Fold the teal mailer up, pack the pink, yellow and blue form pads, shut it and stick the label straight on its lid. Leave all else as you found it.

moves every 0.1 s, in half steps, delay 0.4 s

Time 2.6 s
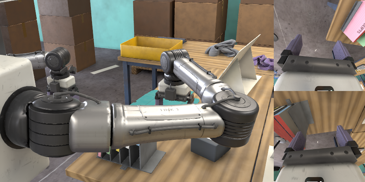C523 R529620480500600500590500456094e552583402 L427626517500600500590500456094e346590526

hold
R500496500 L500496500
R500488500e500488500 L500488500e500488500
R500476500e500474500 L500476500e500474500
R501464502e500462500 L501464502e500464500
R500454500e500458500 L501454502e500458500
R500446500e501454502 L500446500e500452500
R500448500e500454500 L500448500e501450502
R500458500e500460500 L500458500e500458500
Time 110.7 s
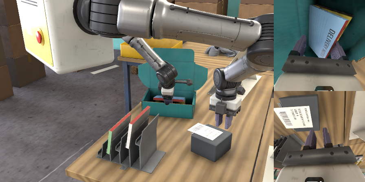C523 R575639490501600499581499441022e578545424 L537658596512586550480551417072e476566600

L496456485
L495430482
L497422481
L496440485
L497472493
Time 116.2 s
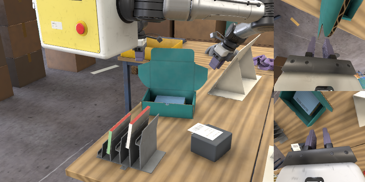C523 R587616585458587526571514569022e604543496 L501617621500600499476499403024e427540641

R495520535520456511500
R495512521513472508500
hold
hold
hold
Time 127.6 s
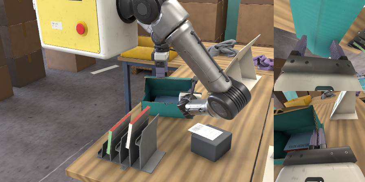C523 R561645579524507597597501476002e570601466 L526625585500600499476499403070e469535625

L502534521504500499500
L502530521498500501500
L501520516
L499506506500500500500
L495490493500498500500e503486501
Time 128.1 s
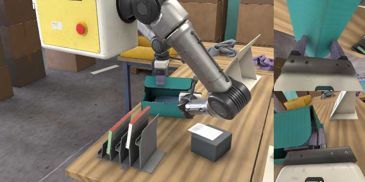C523 R561645579524507597597501476002e570601466 L527634586501600503476503403070e471541624

L492474481494498502500
L493468478477500506500
L494472485467500508500
L495484493476500504500
L497494499491500501500
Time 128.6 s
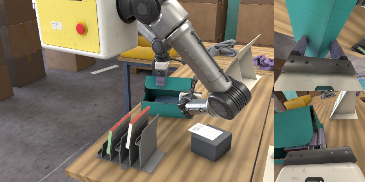C523 R561645579524508597597501476002e570601466 L527635587500600499477499403070e470543624

hold
hold
R500502500498500501520
hold
hold
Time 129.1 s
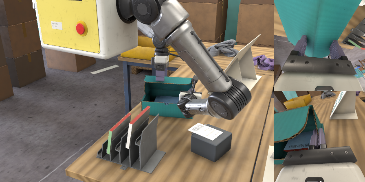C523 R561645579524508597597501476002e570601466 L526630584496598482477481404070e466544627

hold
hold
hold
R499500498
R496498483
R491498465
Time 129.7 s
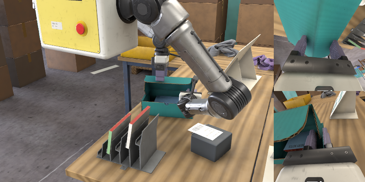C523 R561645579524509597597501476022e570601466 L526630584496598482477482404070e466544627

R486496444
R482488430497498499500
R478466425488488496500
R477442434477478491500
R477420455474470484500 L501504497504500499500
R478412481475464478500e566408484 L499508496507500500500
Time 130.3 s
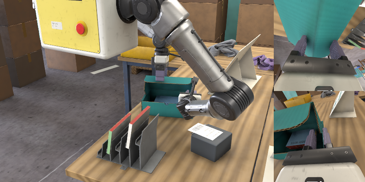C523 R560645572524509597597501476022e571599460 L526630584496598482477482404070e466544627

R484414516478460474500e568416519 L497512492511500498500
R495426542480458475500e563430542 L499514491512500497500
R499446559481462479500e551448557 L498514489512500497500
R501464562480468482500e545458569 L498516489512500497500
R503478565482472484500e542458583 L498516489512500497500
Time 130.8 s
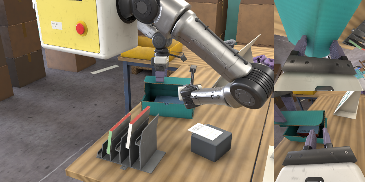C523 R553629558506525597599488497022e583581448 L525631583496599484477484404070e466543626

R505492567477474484500e541454596 L496518491513500498500
R504500570474474486500e537446611 L496516491513500498500
R500510575471474486500e530442625 L496516491512500497500
R497520577467472486500e520428643 L497516492512500497500
R491528576465472488500e507420655 L497516492511502498500
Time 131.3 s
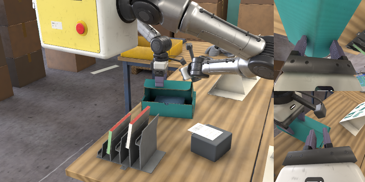C523 R553616572483543589591472531022e596567463 L525634581499600496477496403070e471543623

R491528564469474490500e492424644 L498512494508500497500
R487528548473478492500e478428631 L499508496506500498500
R480530538477480494500e463414637 L499506496
R487528538480484492500e451418630 L501506497503500501500
R494526533482486491500e464480578
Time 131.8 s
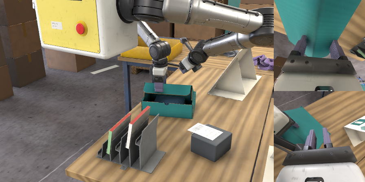C523 R553620592470567568576474560022e603550498 L524638579502600508476508403070e475544620

R492526524484486494500e484536526 Le503496498
R486526519484484498500e490554507 L499502498
R487524523486484497500e482548520
R485528525485482496500e476542529
R483544536481476494500
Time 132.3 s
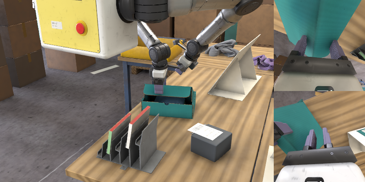C523 R550627603466581547563482576022e594534529 L524640578502599511476512404070e477544618

R482562551476466490500
R482570556476464490500
R490568553479466490500
R497566538484472491500
R496566515
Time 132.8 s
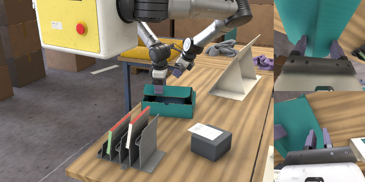C523 R546635610463588528548493587022e588547535 L524640578502599511476512404070e477544618

R498564494498496497500
R501552487e473530504
R498536494
R502518499
R502506499
